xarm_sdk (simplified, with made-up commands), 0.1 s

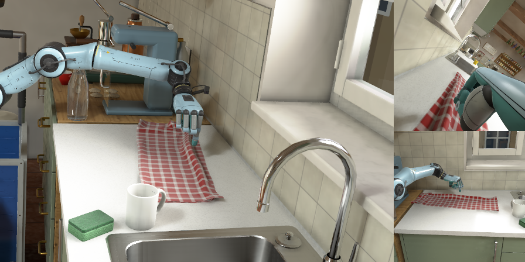R 652 810 70, 34 1 -94, 94 0 34, 0, tips 25 52 96, 20 57 148, 7 52 88, -12 48 79, -26 46 71. Camera 2249 284 711, -89 30 -34, 28 95 11
arm.set_servo_cartesian([652.4, 809.8, 69.7, 160.4, -0.3, 90.1])
arm.set_gripper_position(0)
arm.move_thumb(25.2, 52.2, 95.6)
arm.move_index(20.5, 56.7, 148.1)
arm.move_middle(7.0, 52.0, 88.3)
arm.move_ring(-11.6, 47.6, 79.0)
arm.move_little(-26.3, 45.7, 71.2)

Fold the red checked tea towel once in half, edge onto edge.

arm.set_servo_cartesian([641.7, 815.4, 65.5, 165.5, 3.7, 99.8])
arm.move_thumb(24.5, 52.8, 95.9)
arm.move_index(20.2, 57.5, 148.7)
arm.move_middle(7.0, 52.0, 88.2)
arm.move_ring(-11.7, 47.6, 78.9)
arm.move_little(-26.3, 45.7, 71.1)
